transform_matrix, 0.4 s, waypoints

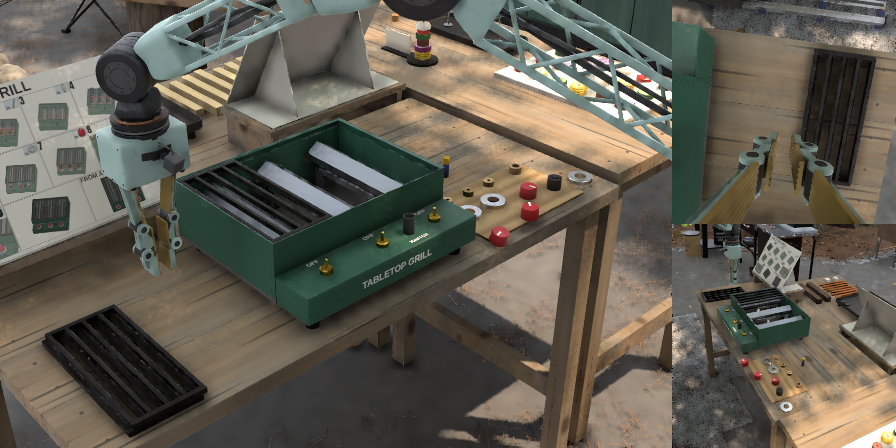R 845 582 162, 0 -1 -100, 1 100 -1, 19. Base. Camera -402 1243 1043, 66 -55 -51, -65 -76 -2
matrix: -1.000 0.005 -0.005 0.845 0.005 1.000 -0.010 0.582 0.005 -0.010 -1.000 0.162; gripper: 0.019
base: 0.000 0.000 0.000

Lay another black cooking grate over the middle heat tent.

matrix: -1.000 0.013 -0.003 0.812 0.013 1.000 0.002 0.691 0.003 0.002 -1.000 0.091
